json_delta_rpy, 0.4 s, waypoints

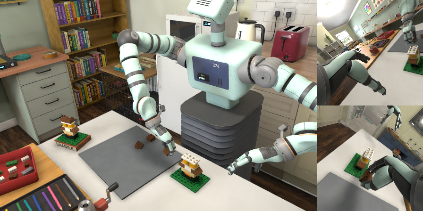R 451 39 103, -16 3 -99, 22 98 0, 27, tips 13 18 105, 18 58 105, 3 58 106. L 465 357 200, 10 -39 -91, -82 48 -30, 81, tips 13 10 103, 18 -89 104, 3 -90 105. Base. Camera 1036 581 739, -62 -62 -48, -69 72 -5

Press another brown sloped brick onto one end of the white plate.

{"right": {"position": {"x": -4.2, "y": 30.9, "z": 21.8}, "rotation": {"roll": 0.1, "pitch": -0.3, "yaw": -25.7}, "grip": 0.16, "thumb": {"thumb_x": -0.1, "thumb_y": 10.5, "thumb_z": -1.8}, "index": {"index_x": -0.2, "index_y": -7.6, "index_z": -1.9}, "middle": {"middle_x": 0.1, "middle_y": -4.5, "middle_z": -1.2}}, "left": {"position": {"x": 0.2, "y": 0.0, "z": -0.1}, "thumb": {"thumb_x": 0.0, "thumb_y": -0.1, "thumb_z": 0.0}, "index": {"index_x": 0.0, "index_y": 0.1, "index_z": 0.0}, "middle": {"middle_x": 0.0, "middle_y": 0.1, "middle_z": 0.0}}, "base": {"forward": 0.1, "left": 0.2, "turn_left": 0.0}}
